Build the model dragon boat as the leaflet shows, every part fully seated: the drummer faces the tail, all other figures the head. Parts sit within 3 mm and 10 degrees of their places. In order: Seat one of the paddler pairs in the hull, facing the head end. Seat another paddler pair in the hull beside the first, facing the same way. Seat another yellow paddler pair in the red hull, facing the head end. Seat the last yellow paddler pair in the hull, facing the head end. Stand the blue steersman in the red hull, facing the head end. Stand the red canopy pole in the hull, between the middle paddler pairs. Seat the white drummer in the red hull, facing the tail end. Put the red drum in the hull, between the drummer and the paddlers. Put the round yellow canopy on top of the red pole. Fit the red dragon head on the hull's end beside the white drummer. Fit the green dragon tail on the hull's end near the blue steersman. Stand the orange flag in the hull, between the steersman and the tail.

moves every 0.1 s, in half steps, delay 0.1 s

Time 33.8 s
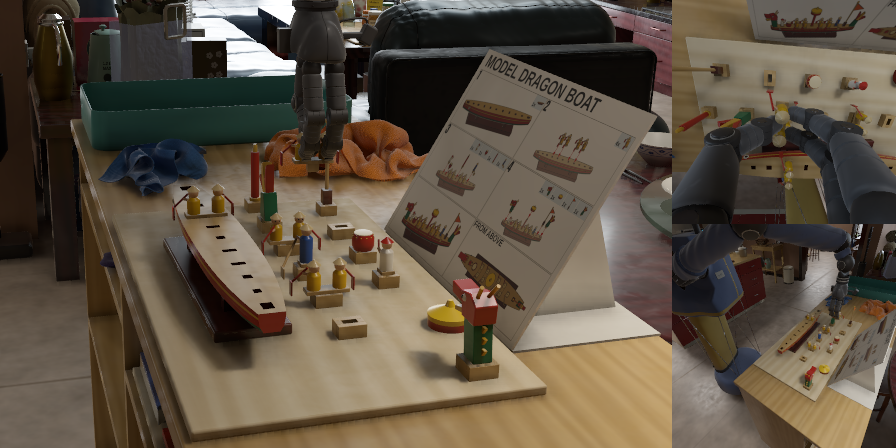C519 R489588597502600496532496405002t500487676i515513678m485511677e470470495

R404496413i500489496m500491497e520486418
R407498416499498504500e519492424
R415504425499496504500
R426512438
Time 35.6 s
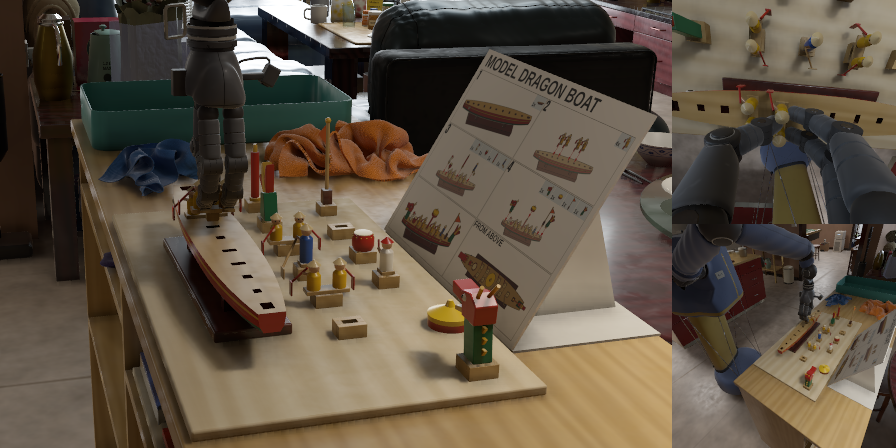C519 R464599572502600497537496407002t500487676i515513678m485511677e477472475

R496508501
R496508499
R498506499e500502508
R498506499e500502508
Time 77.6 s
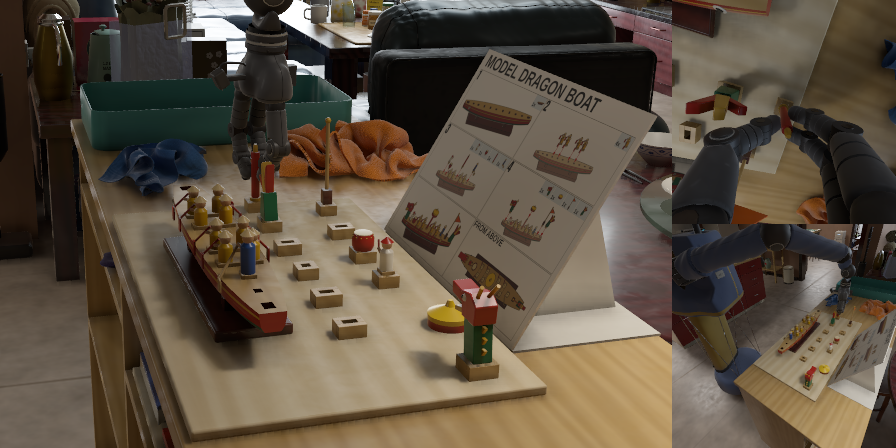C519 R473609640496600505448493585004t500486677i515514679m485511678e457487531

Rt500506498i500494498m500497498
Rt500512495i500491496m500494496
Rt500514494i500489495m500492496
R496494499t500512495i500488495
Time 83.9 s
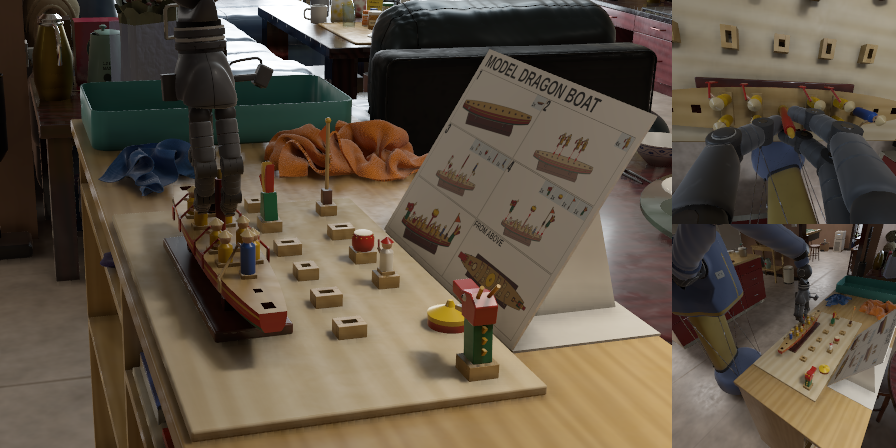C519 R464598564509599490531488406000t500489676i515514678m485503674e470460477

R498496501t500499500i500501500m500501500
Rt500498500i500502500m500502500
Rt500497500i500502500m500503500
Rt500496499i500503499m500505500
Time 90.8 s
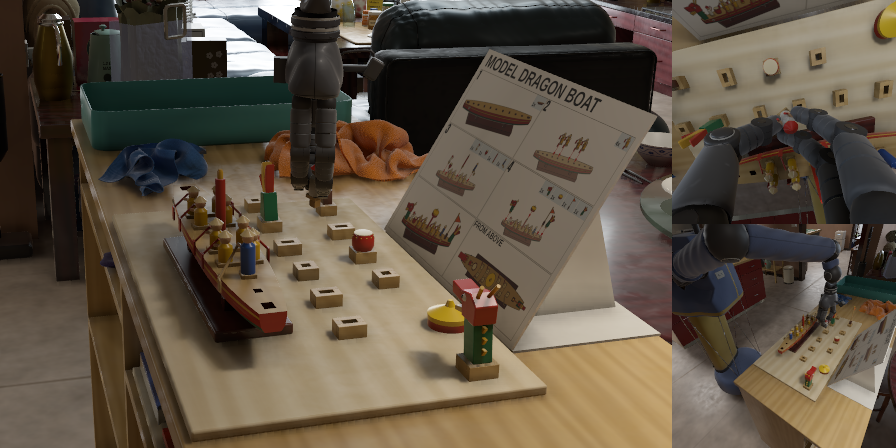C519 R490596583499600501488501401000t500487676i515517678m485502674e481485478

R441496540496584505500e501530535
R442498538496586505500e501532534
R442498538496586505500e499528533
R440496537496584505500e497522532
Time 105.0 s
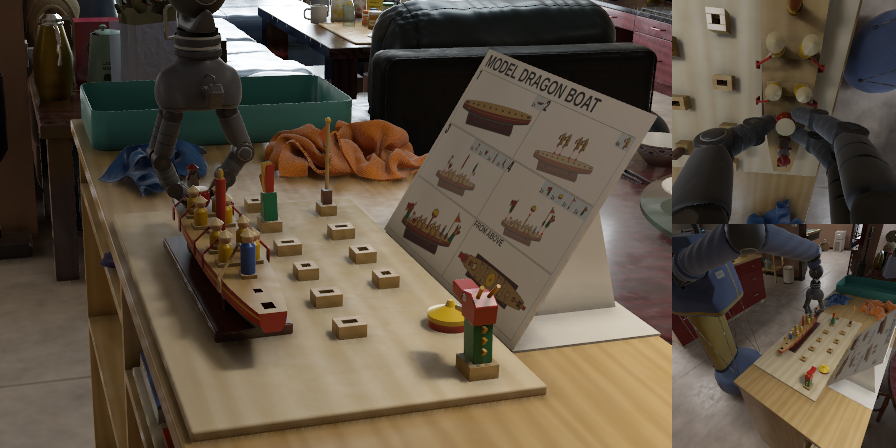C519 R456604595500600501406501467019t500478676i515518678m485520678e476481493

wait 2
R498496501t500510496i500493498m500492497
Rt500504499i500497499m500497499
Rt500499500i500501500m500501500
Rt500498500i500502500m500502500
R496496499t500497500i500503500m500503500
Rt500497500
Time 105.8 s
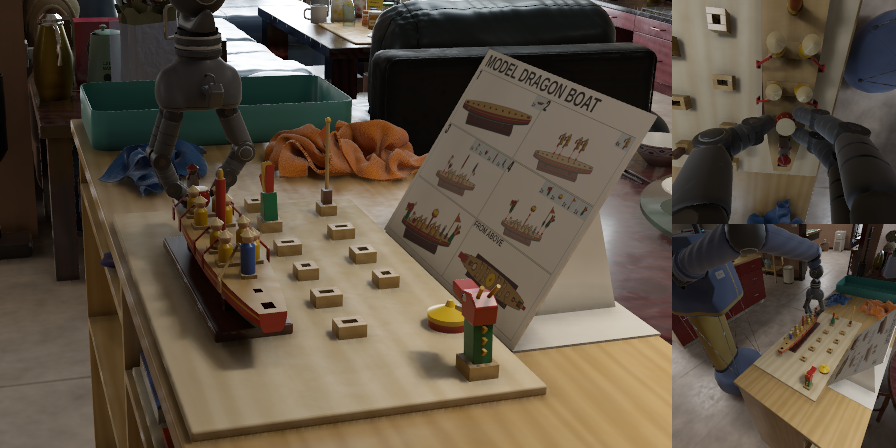C519 R456604595501600501406501467024t500475676i515521678m485523678e475481493

hold
R498496501t500497500i500505500m500504500
R498490501502500501500t500489500i500513500m500512500
R498478499t500486500i500516500m500515500
R498456499
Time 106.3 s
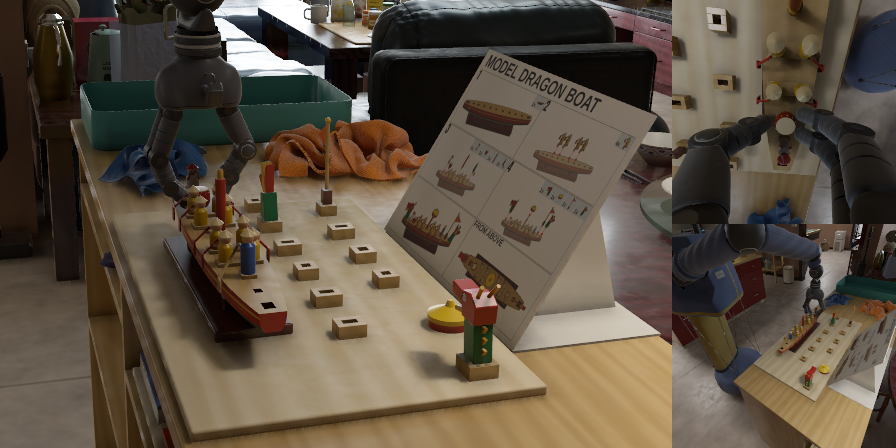C519 R456603595500600502406501467041t500467677i515530678m485531678e476480491

R499436498500502500500
R508436492500504500500
R524450482500506500500
R546472467500512500500e507490460
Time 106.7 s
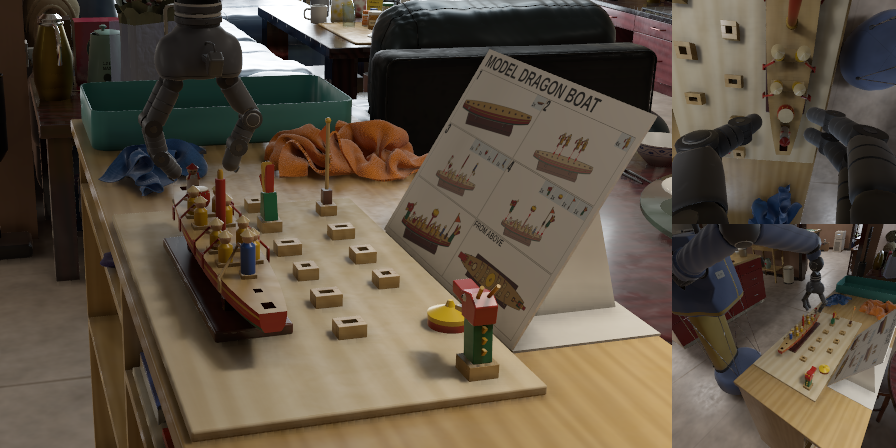C519 R458592593500600503405501469058t500459676i515539678m485539678e475474486

R565488452498518499500e514500450
R579498439498522501500e519510439
R585498434499524502500e520514435
R589498433500524500500e518514434
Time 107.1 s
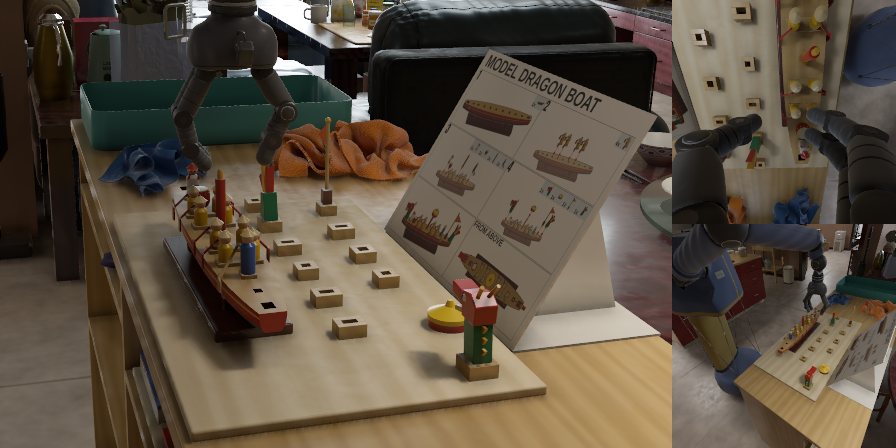C519 R473590582500600502402500482058t500459676i515539678m485539678e478475473

R589496433498526499500e515512438
R589498433498526499500e513516444
R589496433498524499500e511514445
R589498431498524499500e510516449
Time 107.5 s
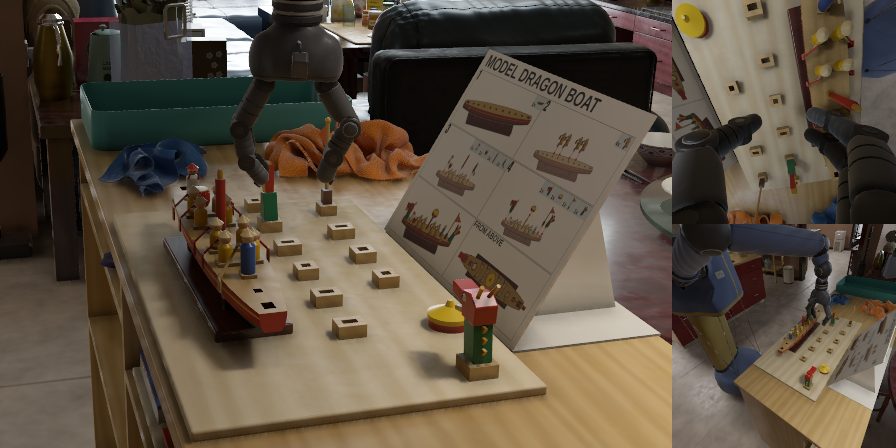C519 R493589568499600502400499501058t500459676i515539678m485539678e481477459

R589496433498524499500e508516455
R589498433498524499500e507516458
R589498433498524499500e506516462
R587508433498524499500e507520467
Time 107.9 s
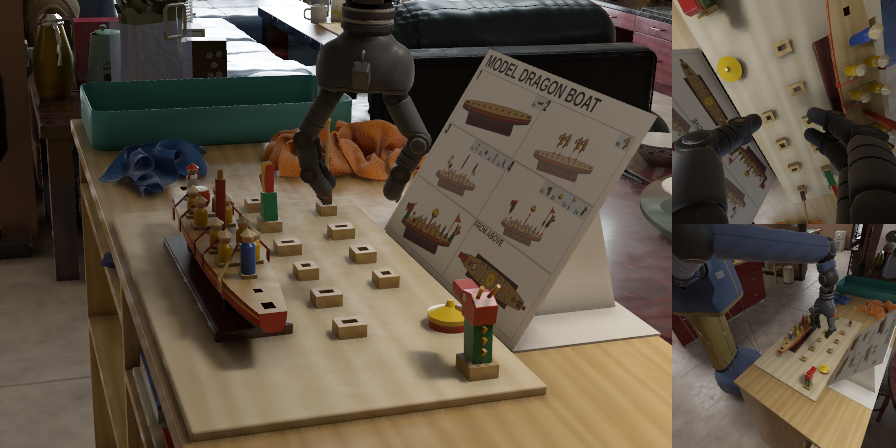C519 R513589553498600501402498518058t500459676i515539678m485539678e483480449

R584520436499524498500e509526474
R574546444499522498500e512538485
R560568454499518498500e514546494
R537580471498510499500
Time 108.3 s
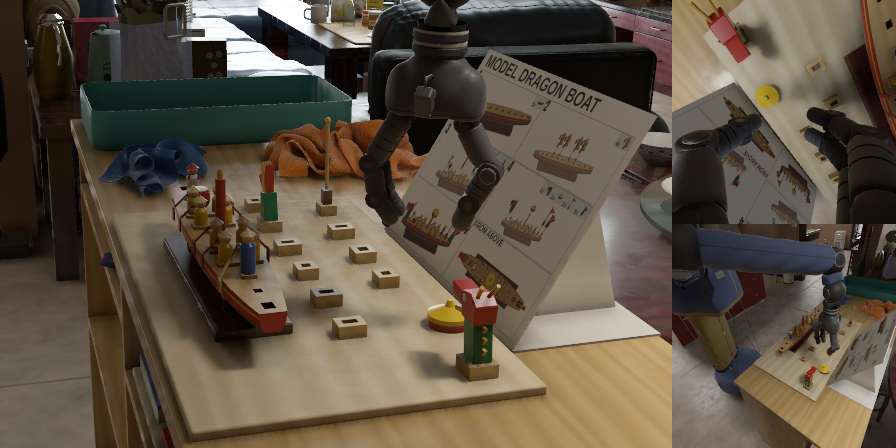C519 R531597541498600501406498535058t500459676i515539678m485539678e485486444

R516572486499504498500
R504550495
R498522499
R496506501
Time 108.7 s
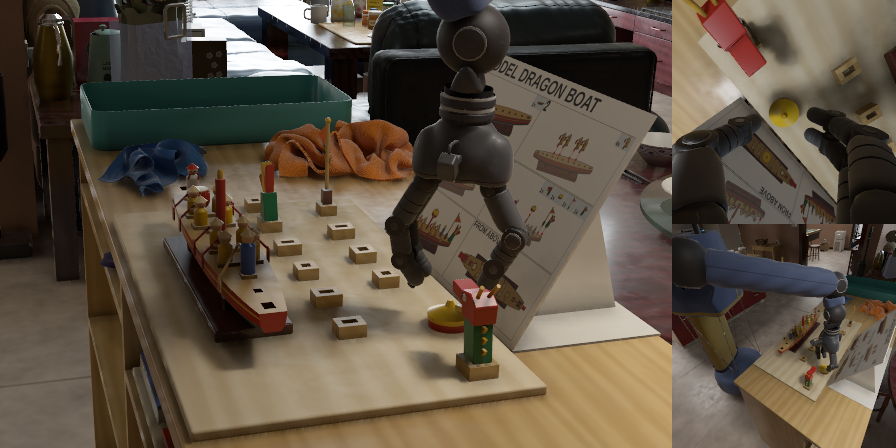C519 R535611537499600500407499538058t500459676i515539678m485539678e486492445

hold
hold
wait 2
R498502501t500502500i500499500m500498500
R498512499t500506499i500495499m500495499
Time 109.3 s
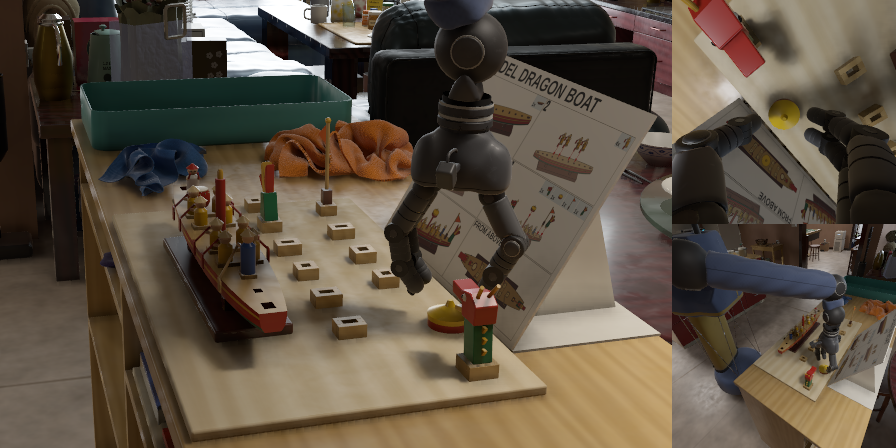C519 R535612538499600500407499538058t500459676i515539678m485539678e487493445

R500532500t500502500i500498500m500498500
R500544500
R498538499
R498520501i500501500
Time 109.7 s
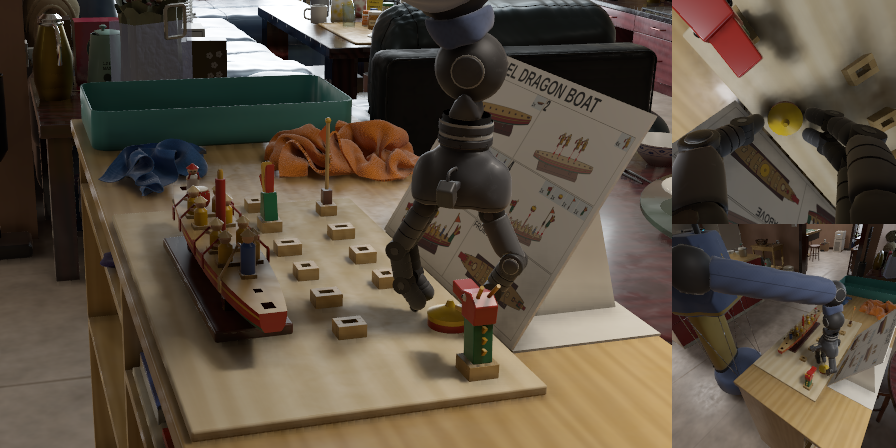C519 R536619538499600500407499538053t500462676i515537678m485537678e488498446

R496506501
hold
hold
Rt500504500i500496500m500496500
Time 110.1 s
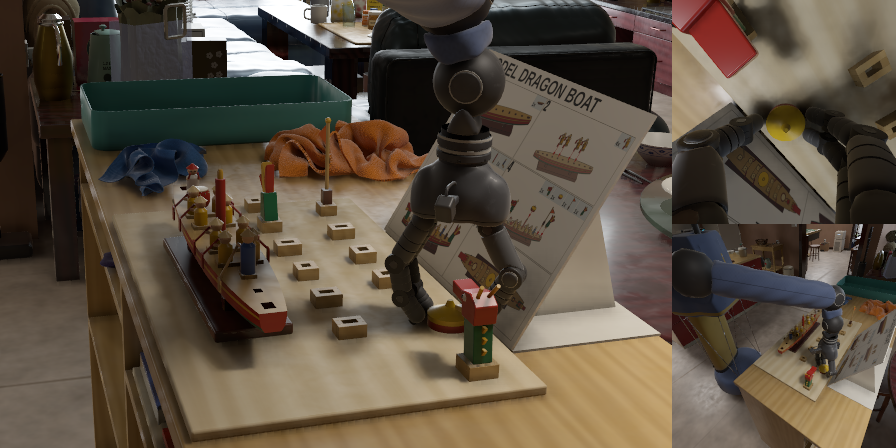C519 R535621538500600500407500538054t500461676i515538678m485537678e488498446

Ri500495500m500495500
hold
Rt500505500i500495500m500495500
Ri500495500m500495500
Ri500495500m500495500
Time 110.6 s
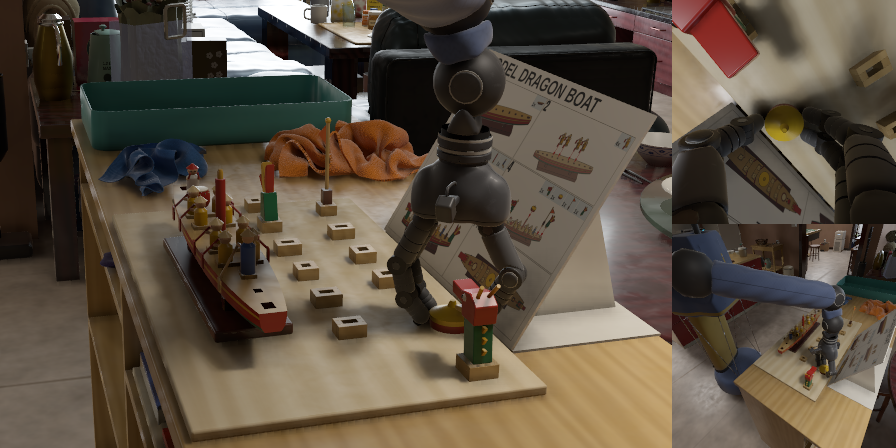C519 R536621538500600500407500538047t500462677i515532678m485532678e488498446

Rt500501500i500501500m500499500
Rt500504499i500499499m500498499
Rt500507499i500496499m500496499
Rt500510498i500494499m500495499
Rt500509498m500495499
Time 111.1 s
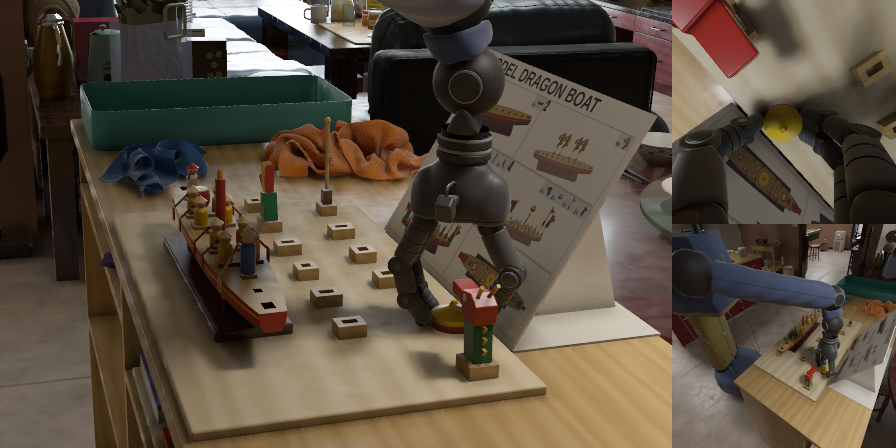C519 R536621538500600500407500538045t500463677i515530678m485530678e488498446

R494494500t500509498
R494484500m500495499e499494504
R493456502i500495499e496480501
R486426505e493468496
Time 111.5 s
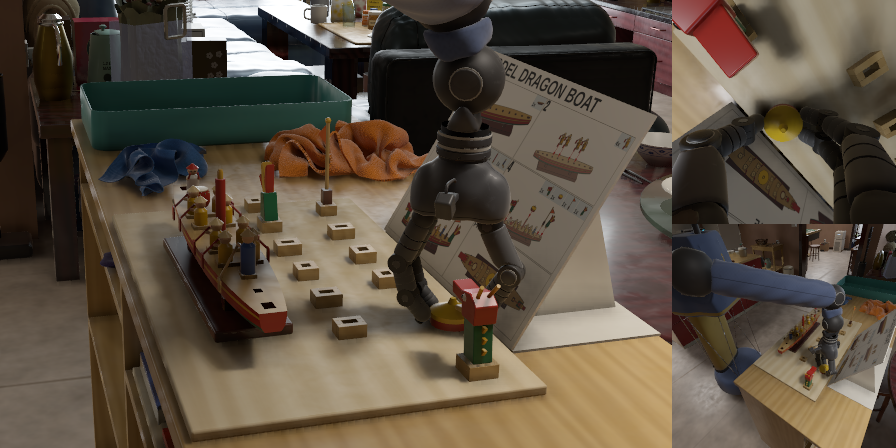C519 R535617538499600500407499538044t500464676i515530678m485530678e487495445

R465404513e489458493
R440394521e487452494
R417390531e484448498
R398390540e482448503
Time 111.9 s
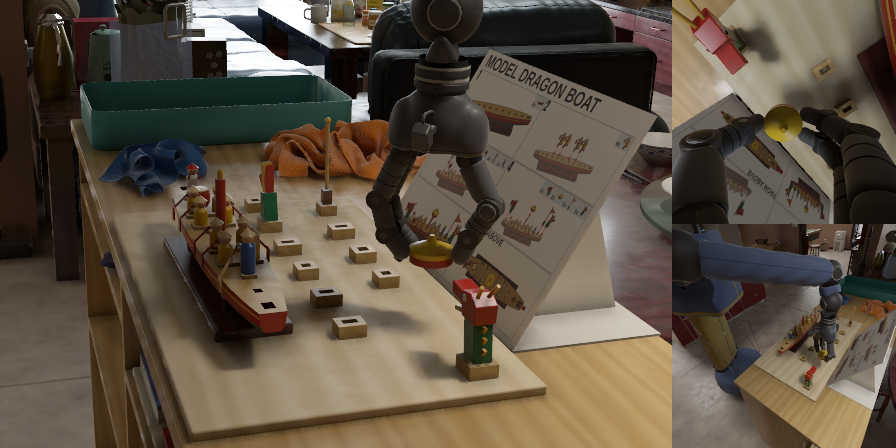C519 R524596542500600501407500538044t500464676i515530678m485530678e484484442

R386402545499498502500e484452512
R381416546e483450518
R381444546e473430532
R380470546e468426541
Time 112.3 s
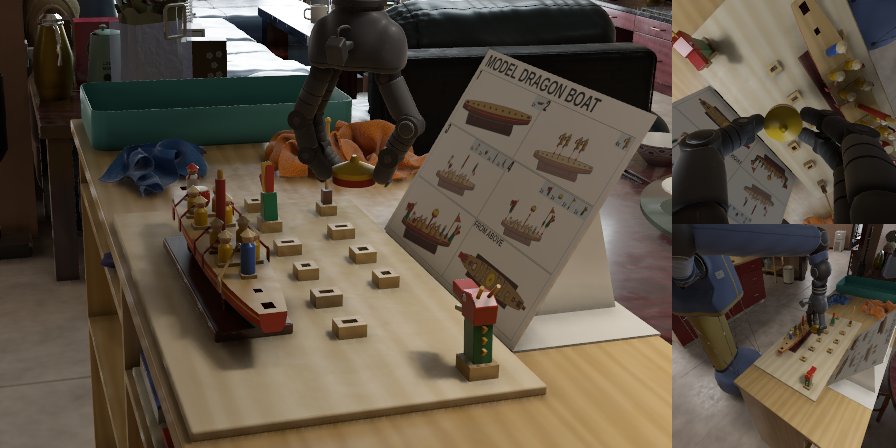C519 R500579551500600501407500537044t500464676i515530678m485530678e479471445

R380486546499498502500e478452542
R382494544e491482539
R394498539e498496539
R410500533e499500535
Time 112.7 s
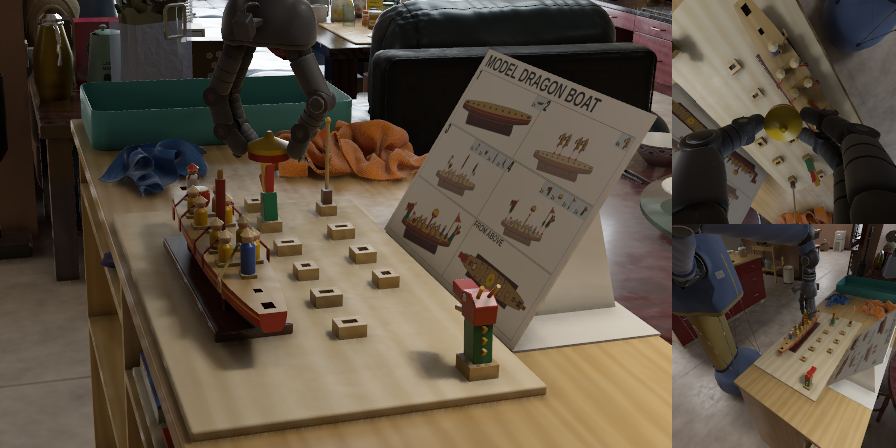C519 R476578560500600501407500536044t500464676i515530678m485530678e475463453

R435500524499498502500
R459504514
R479508507
R491512502
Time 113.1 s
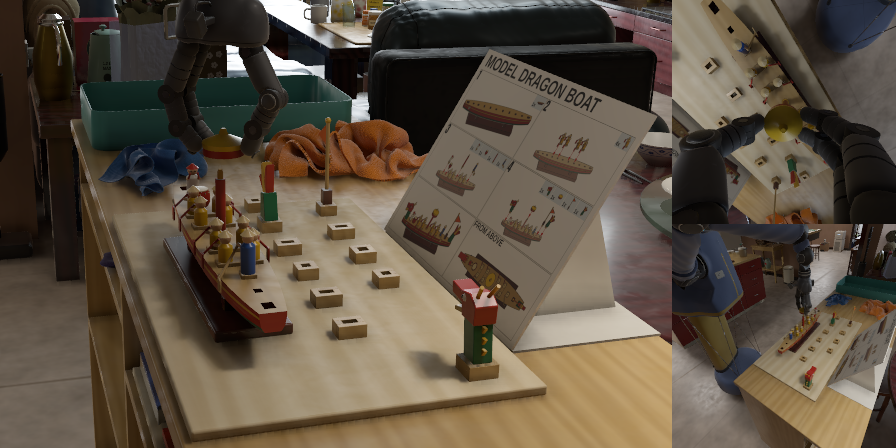C519 R467579563500600500407500536044t500464676i515530678m485530678e475463458

R498508501501500502500
R498502501
hold
hold
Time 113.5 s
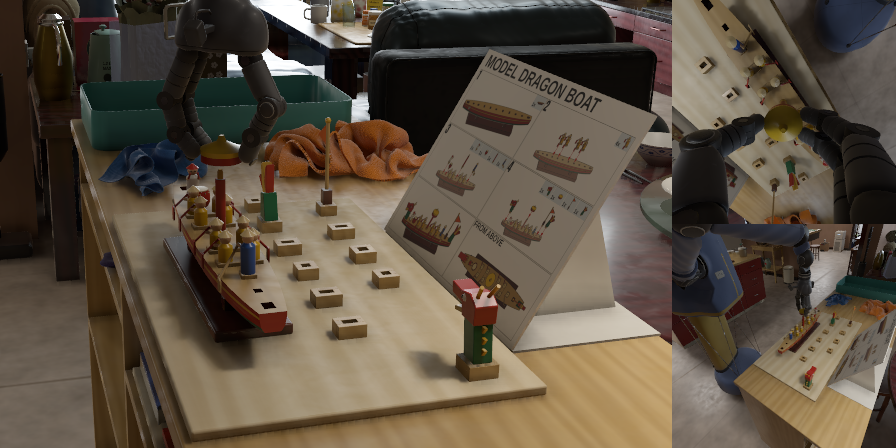C519 R467580563498600501407498536044t500464676i515530678m485530678e476464458

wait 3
R496500499
R494502498
R494506500
R496506501
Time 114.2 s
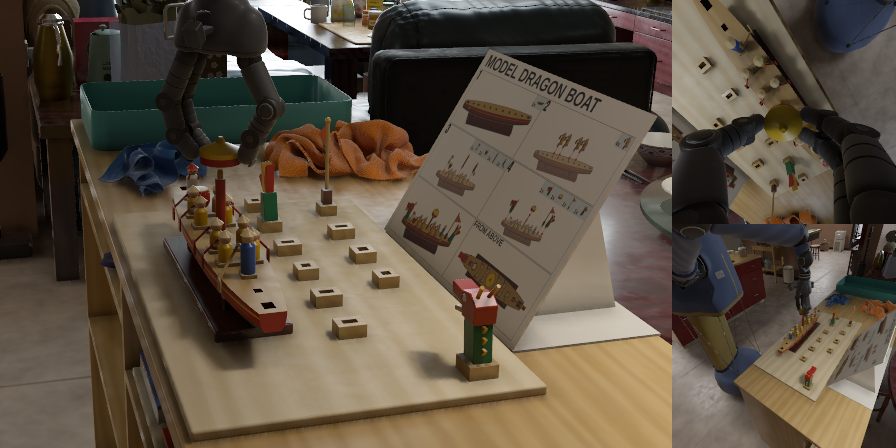C519 R466581563498600501407498536044t500464676i515530678m485530678e476465458

R498506501499500498500
R498506499
R496508501
R496508499
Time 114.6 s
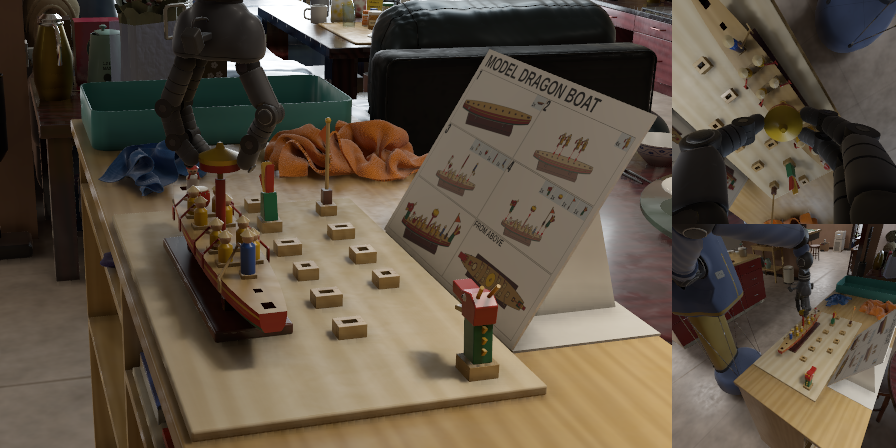C519 R466583563499600500407499536044t500464676i515530678m485530678e476466459

R498506499
R498504501
R496506501
R496506501
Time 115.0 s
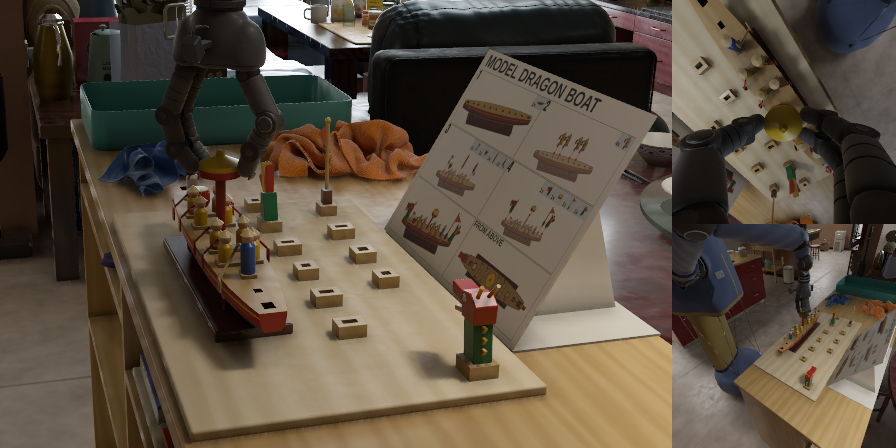C519 R466585563499600500407499536044t500464676i515530678m485530678e477467459

R498504499
hold
hold
hold
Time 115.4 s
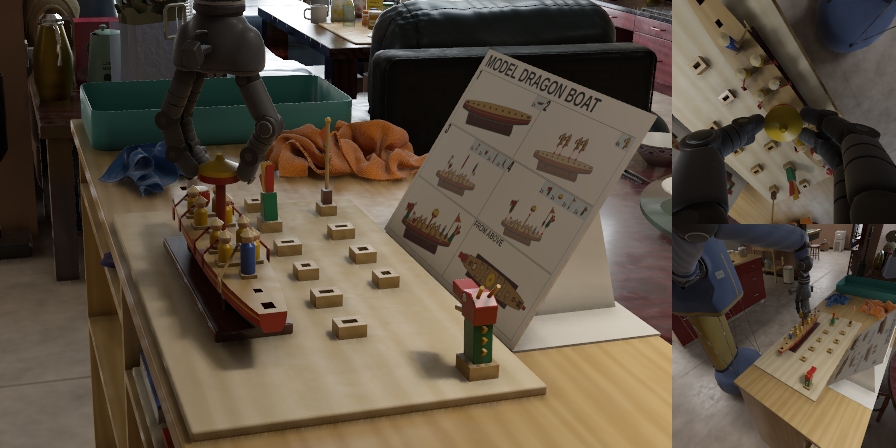C519 R466586563499600500407499536044t500464676i515530678m485530678e477467459

Rt500504499i500497499m500497499
R498496501t500499500i500499500m500499500
Rt500498500i500502500m500501500
Rt500498500i500503500m500503500
Rt500498500i500503500m500503500
hold
Rt500501500i500504500m500504500
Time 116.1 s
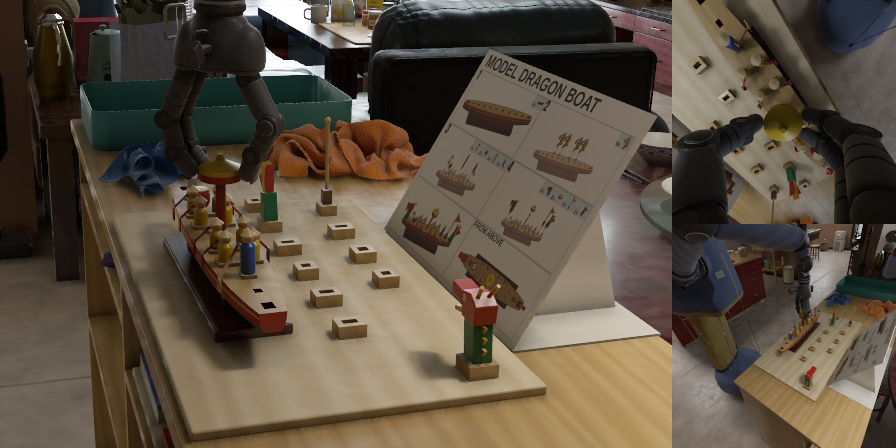C519 R466586563499600500407499536050t500460676i515533678m485533678e477467459

R496490501
R496478501502500501500e496492491
R498456499e491480487
R501440498e489474487
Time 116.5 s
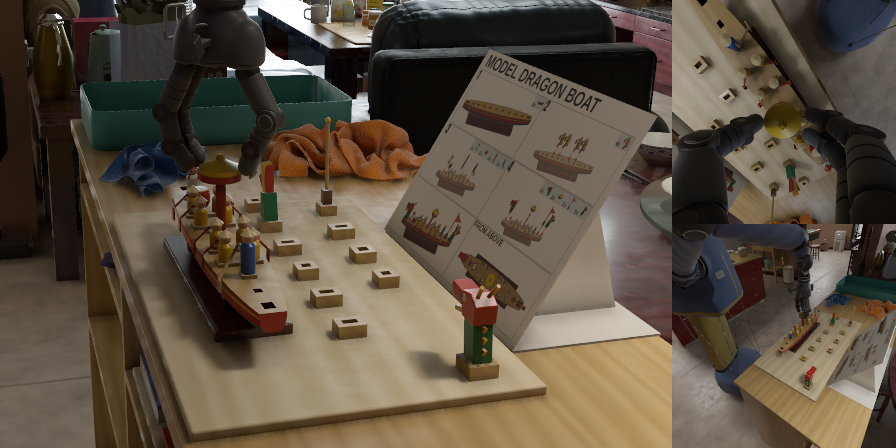C519 R466582563499600501407499536052t500462676i515536678m485536678e476465457

R508444492500498500500e490478483
R522462481499494502500
R546482463499486502500
R566492448500480500500
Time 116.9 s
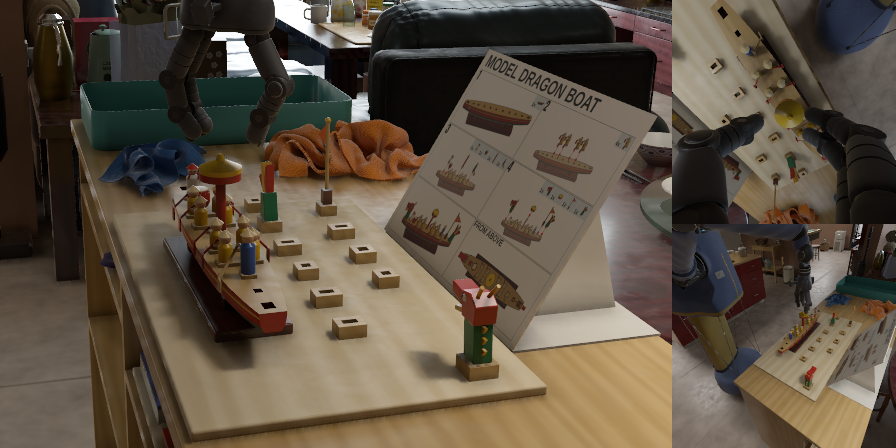C519 R472574559498600501405498531052t500462676i515536678m485537678e475461451

R583496434500478500500e503506443
R593498426498476499500e501504442
R595498425498474499500e500508446
R595498425498474499500e500510448
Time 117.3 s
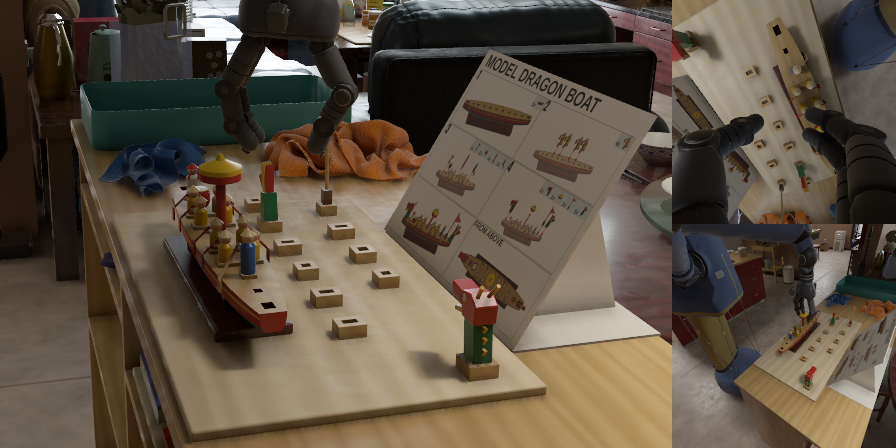C519 R492573544497600500401497513052t500462676i515536678m485537678e475462438

R595496425500474500500e501512452
R597498427501474498500e500510461
R597502425499474498500e501510467
R595510425499474498500e503514476
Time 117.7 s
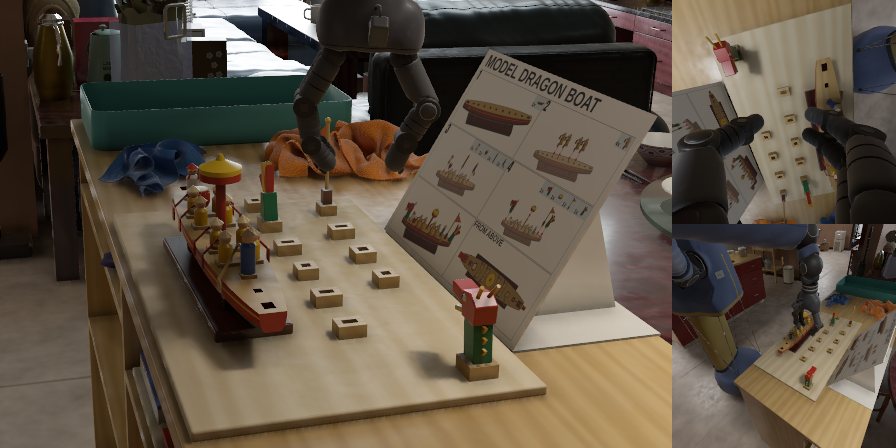C519 R513574528497600500400497493052t500462676i515536678m485537678e474464428

R595534425498474499500e509524484
R592560428498474499500e515536490
R580584437501478498500e520546495
R563596451501482498500e523556498
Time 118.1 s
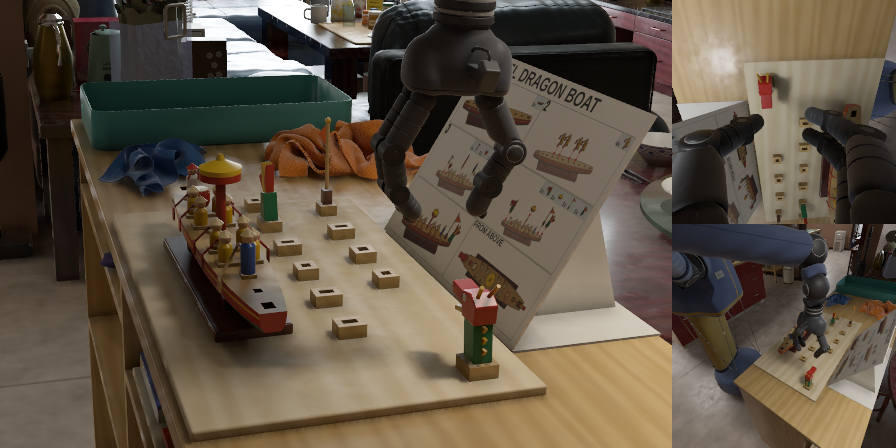C519 R533586513495600499403495475052t500462676i515536678m485537678e477470425

R538592467e528572495
R517578484499494496500e526570495
R504552493e518552497
R498524499e511534499
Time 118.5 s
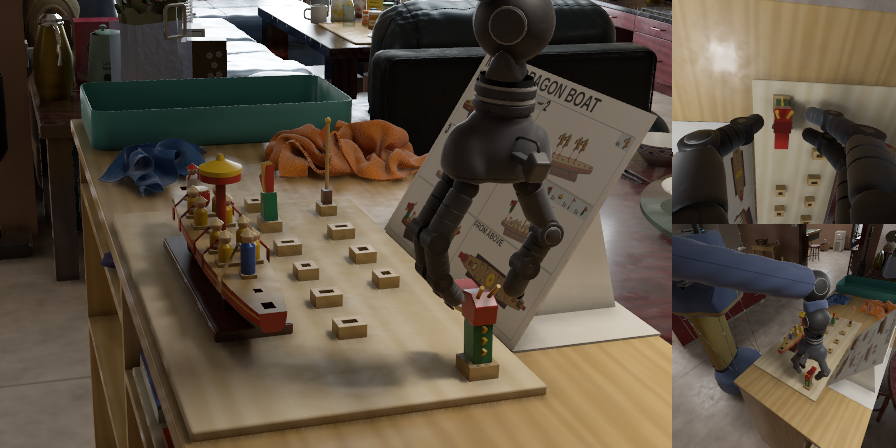C519 R539603508496600499405496469052t500462676i515536678m485537678e481482423

R495504503e508520502
hold
hold
hold
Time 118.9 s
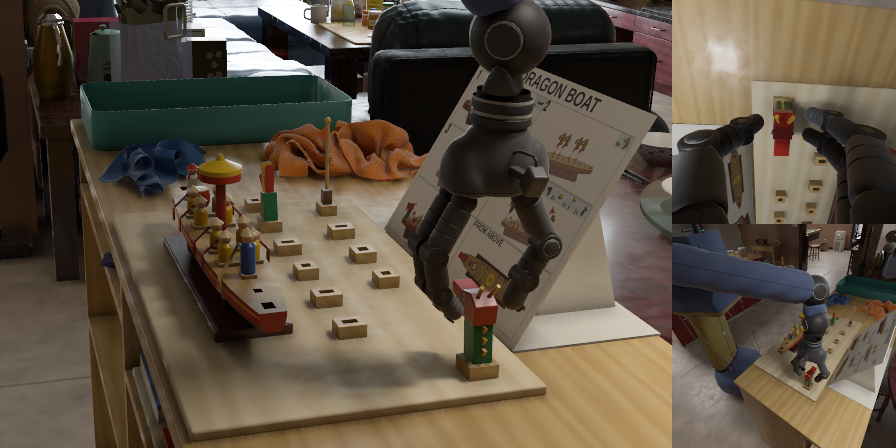C519 R539604508497600499405497470052t500462676i515536678m485537678e482484423

hold
R498504499t500504500i500496500m500496500
R498514499t500510500i500495500m500490500
R499530498t500506500i500495500m500495500
R501542498t500505500i500495500m500495500e511540499
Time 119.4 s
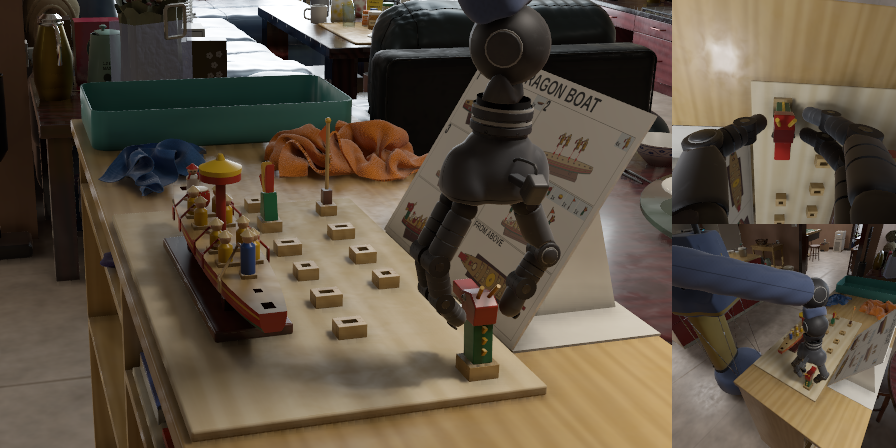C519 R539608508497600499405497470039t500469676i515532678m485530678e482486423

R498538499t500503500i500495500m500497500e511546497
R498522499t500501500i500499500m500499500e508536494
Rt500506499i500496499m500495499
Rt500502500i500498500m500498500
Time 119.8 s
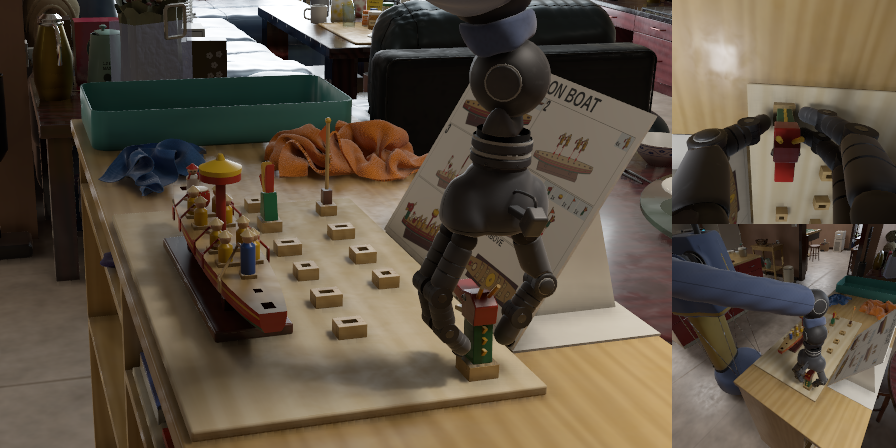C519 R540614508497600499405497470033t500472676i515528678m485527678e484492422

R498496501t500507498i500494499m500495499
Rt500498501i500500501m500501501
Rt500502501i500497501m500497501
Rt500502501i500496500m500496500
